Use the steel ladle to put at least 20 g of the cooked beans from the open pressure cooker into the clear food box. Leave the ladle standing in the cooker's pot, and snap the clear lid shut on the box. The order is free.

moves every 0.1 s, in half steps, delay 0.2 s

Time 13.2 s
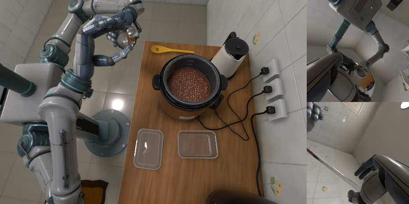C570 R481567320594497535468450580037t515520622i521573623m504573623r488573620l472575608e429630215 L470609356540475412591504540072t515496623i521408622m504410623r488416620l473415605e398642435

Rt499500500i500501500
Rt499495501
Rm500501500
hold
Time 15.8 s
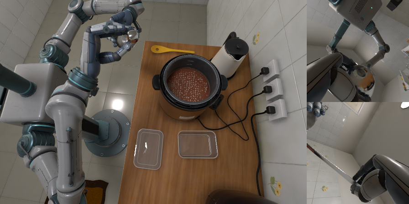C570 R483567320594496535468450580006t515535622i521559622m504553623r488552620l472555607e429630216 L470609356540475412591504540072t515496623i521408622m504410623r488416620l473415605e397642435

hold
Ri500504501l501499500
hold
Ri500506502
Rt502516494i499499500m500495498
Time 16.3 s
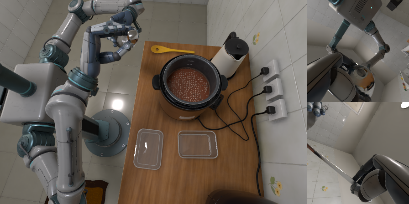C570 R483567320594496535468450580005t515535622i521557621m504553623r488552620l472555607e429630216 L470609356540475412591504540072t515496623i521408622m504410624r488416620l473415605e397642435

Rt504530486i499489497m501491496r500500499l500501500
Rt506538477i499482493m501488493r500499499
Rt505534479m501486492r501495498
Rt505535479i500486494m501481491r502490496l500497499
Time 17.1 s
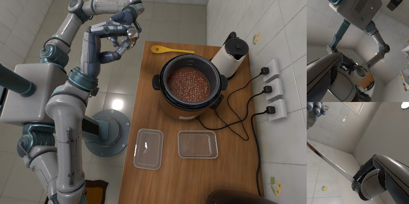C570 R483567320594496535468450581000t515540621i523553620m504552624r488553620l473552606e429630216 L470609356540475412591504540072t515496623i521408622m504410624r488416620l473415605e397642435

Lt501500500i500499500m500501500
Lt500502500i500498500m500498500r500498500l500498499
Lt500504500i500496499m500496500r500495500l500496499
Lt500510499i500492498m500489500r500485500l500491497
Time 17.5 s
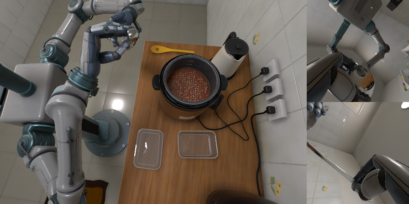C570 R483568320594496535468450581000t515540621i519553620m503552624r488553620l473551606e429630216 L470609356540475412591504540075t515497623i522406622m504409624r488416620l473415605e397642435

Lt500516498i500487496m500487500r500480500l499486494
Lt500511498i500492497m500490499
Rm502482489r500495498 Lt500504499i500497499l499492496
L497504508
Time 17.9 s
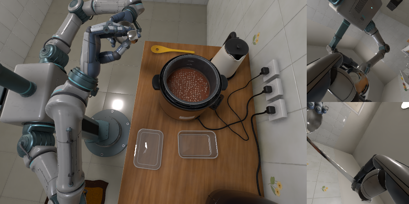C570 R483567320594496535468450581000t516540621i519554621m503551624r488550619l473551606e429630216 L470609356540475412591504540093t515510622i522396619m504398624r488399620l472403601e398642435

L491512521t500498501
L485522535
L481530547
L478532556
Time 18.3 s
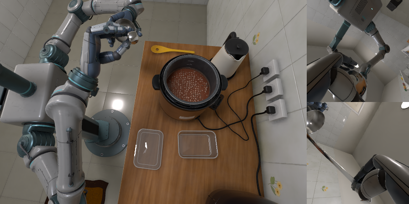C570 R483567320594496535468450581000t516540621i519554621m504551624r488551619l473551606e429630216 L469611359540475412591504540093t515511622i522396619m504395623r487395620l472398598e394643436

L474532562
L471532566500502500500
L469532572
L469528570
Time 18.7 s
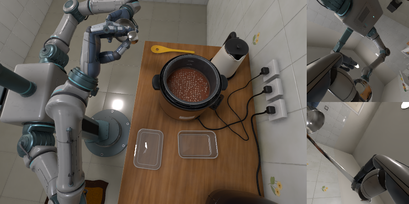C570 R483567320594496535468450581000t516540621i519554621m504551624r488551619l473551606e429630216 L464618372540474412591504540093t515510622i522396619m504395623r487395620l472398598e385646439

Rt504535479 L474522560
L483514539
L493508519
hold
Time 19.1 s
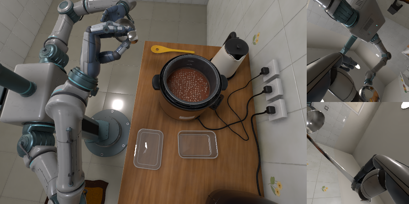C570 R483567321594496535468450581000t516540621i519554621m504551624r488551619l473551606e429630216 L457624386540474412591505540093t515510622i522396619m504395623r487395620l472398598e378648440

Rm501481489r501496498 L500500498
hold
R510500501496500498500
R528502502488500497500
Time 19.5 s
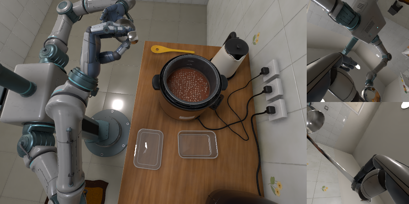C570 R483568320594496535468450581000t516540621i519554621m504551624r488551619l473551606e429630216 L457624387540474412592505540093t515510622i522396619m504395623r487395620l472398598e378648440

R548504502477500494500
R566506501471502490500t504535479m502480488
R576506502467502486500
R577508504465502487500
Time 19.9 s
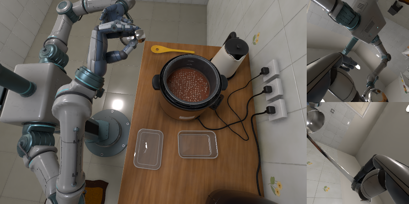C570 R491568321594497535467462586000t516540621i519554621m504551624r488551619l473551606e429625218 L457624387540474412592504540093t515510622i522396619m504395623r487395620l472398598e378648440

R574506503465500489500r500497499
R572506503465500487500
R573506505465502487500
R575508505465502487500t503534480i501485494
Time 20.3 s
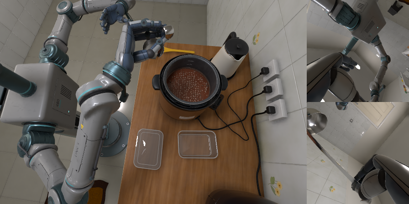C570 R508570322594497535465489593000t516541621i519554621m503551624r488550619l473551606e435622227 L457624387540474412592505540093t515510622i522396619m504395623r487395620l472398598e378648440

R575506505465502487500
R574506503465502487500
R572506503465502487500
R571508505465502487500m503480487r500499500
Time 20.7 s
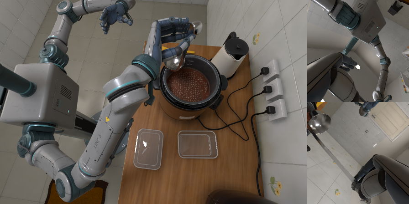C570 R524572323593497535466518592000t516541621i520555621m503551624r488549619l473551606e439617241 L457624387540474412592505540093t515510622i522396619m504395623r487395620l472398598e378648440

R553514512463502487500
R526528522463502487500
R504536530465502487500t502533480i500483493r501497499
R492544533465502487500
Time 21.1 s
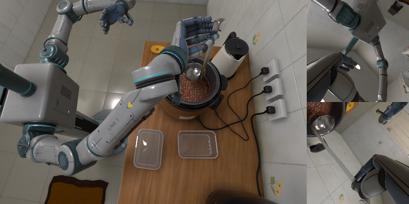C570 R537575325593497536469545584000t516541621i520556621m503550623r488548619l473551606e440612257 L457624387540474412592505540093t515510622i522396619m504395623r487395620l472398598e378648440

R489546535463502487500
R487546535463500487500t501532481i503480492
R487546537465500489500
R489548535467500490500t498531481i503478491m502484490r500499500
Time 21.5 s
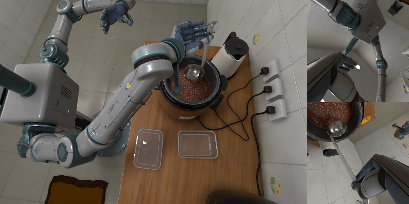C570 R536583332593497536475566571000t517542621i516557621m504549623r489546618l473551606e440611258 L457624386539475412592504540093t515510622i522396619m504395623r487395620l472398598e378648440

R490548529471500490500t496531481i500479492
R491548519477500492500
R493550513481500493500
R495550512482500495500t494532481i498481493
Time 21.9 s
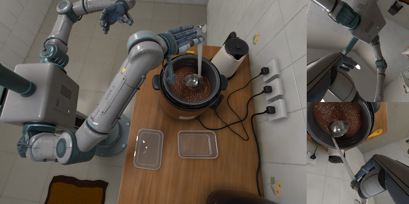C570 R533595340593498537482585550000t520542621i521558622m504547622r489545618l473551606e439611258 L457624387539474412592505540093t515510622i522396619m504395623r487395620l472398598e378648440

R495550512484500495500
R495550514486500495500t494533479i495485494r499501500
R497548510494500498500t493536477i493490496
R498540506510500503500i493489496m501486491
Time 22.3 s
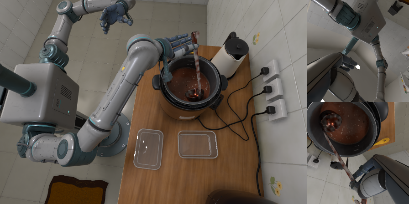C570 R532607343593498537486591540000t522539623i528554621m504546622r489545618l473551606e440612257 L457624387539474412592505540093t515510622i522396619m504395623r487395620l472398598e378648440

R498534504525500508500t494534479i498484493m502484489r500499500
R497530508533500512500
R498522506527500512500t496533480m502480487r501497499
Ri498487495r501497498
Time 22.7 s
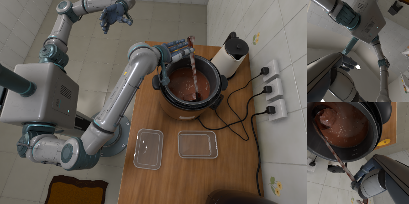C570 R531614345593497537484586548000t517541622i522555621m504551623r487547619l473551606e442617252 L456624387539474412592504540093t515510622i522396619m504395623r487395620l472398598e378648440

R502506500504500504500t497535479i497489496
Ri497490496r501495497
Ri498489496r502493497
Ri499488495
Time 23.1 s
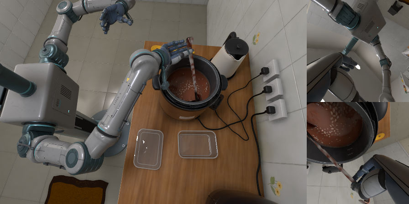C570 R531616346593497537480581555000t516540622i522554621m504551624r487549619l473551606e443619251 L456624387539474412592504540093t515510622i522396619m504395623r487395620l472398598e378648440

hold
R500502500504500502500
R499506508517500507500
R495508518527500510500
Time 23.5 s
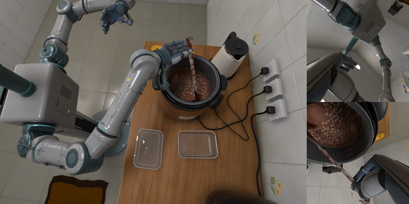C570 R531616346593498537480581555000t516540622i521553621m504551623r488549619l473551606e443619251 L456624387539474412592504540093t515510622i522396619m504395623r487395620l472398598e378648440

R492506527527500510500i499490496r501491496
R488502533525500508500
R487500535521500507500t499537477i500494497r502488494
R487498535519500507500
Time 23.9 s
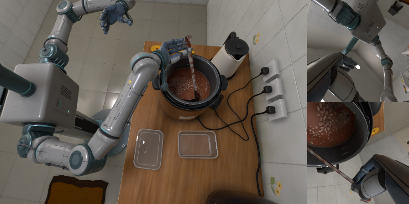C570 R530617350593497536476570568000t514538623i520550619m504551624r487552620l473551606e444623251 L457624386539475412592505540093t515510622i522396619m504395623r487395620l472398598e378648440

R488490529523500508500t501539477i501497499m502480488
R493484521529500510500i500499500
R497482510531500510500
R500480498531500510500t503540476i500501500r501485493
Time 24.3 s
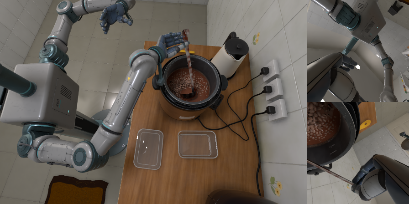C570 R527616356593497535473558577000t512536623i521549619m504551624r489554621l473551606e446625253 L457624387540474412592504540093t515510622i522396619m504395623r487395620l472398598e378648440

R505480486527498510500
R508484475525500508500
R510486471523500508500t506539478i499491497m502482490r501485493
R510484471523500508500
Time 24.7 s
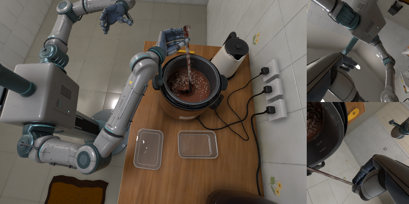C570 R528612354594497535469539587000t510536623i521549619m504552624r488555621l473551606e446629250 L457624387540474412592504540093t515510622i522396619m504395623r487395620l472398598e378648440

R510486471523500508500t507539478i500493498m502482489r502484493
R510484469523500506500t507540477i501496498m502482489
R512486469518500505500t508540477r503485493
R513484465516500505500
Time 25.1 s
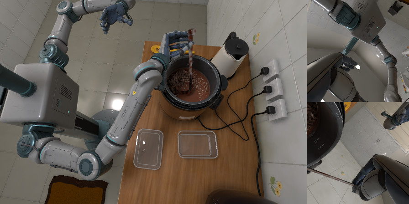C570 R530609348594497535467524591000t510536623i520546618m503551624r487555621l473551606e446633245 L457624387540475412592504540093t515510622i522396619m504395623r487395620l472398598e378648440

R513484463512500505500
R513482463510500505500
R513482463510500503500t508540477
R513482461510500503500
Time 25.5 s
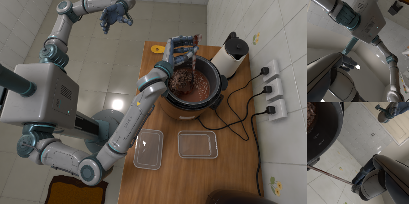C570 R533605340594496535466514593000t512536623i521547618m504551624r488553620l473551606e446636242 L457624387540475412592505540093t515510622i522396619m504395623r487395620l472398598e378648440

R513482461510502503500
R513480463508500503500
R512472467t507540476i499493497r501490495
R512464467498500498500
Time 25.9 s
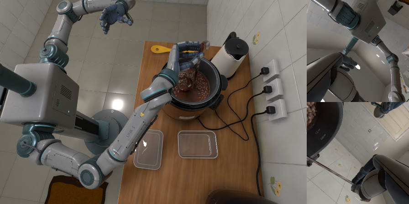C570 R536602331594497534466506594000t513536623i521548619m504550623r489550619l473551606e446638240 L457624387540475412592505540093t515510622i522396619m504395623r487395620l472398598e378648440

R508456471494502496500
R508452473492502497500i499490495m501485491r500495497
R506444477494504498500
R503436480494508498500i499487494r500497498
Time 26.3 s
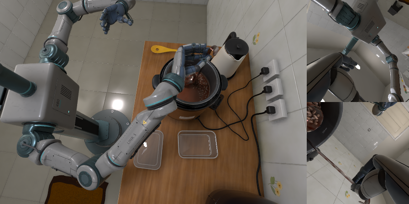C570 R538594325594496534466509594000t515537623i521550620m504549623r489546617l473551606e445633241 L457624387540474412592505540093t515510622i522396619m504395623r487395620l472398598e378648440

R501432484494510498500
R499432486496508498500
R499440488496508498500
R499456490
